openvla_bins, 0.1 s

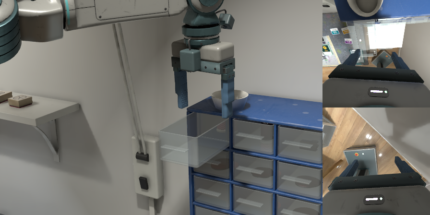R 163 771 254, 5 96 29, 19 27 -94, 110. L 80 -3 961, 6 95 32, 73 17 -66, 94. Camera 1639, -5 -96 -29

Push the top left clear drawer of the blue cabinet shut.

128 128 128 128 128 128 255 120 136 115 130 138 130 217
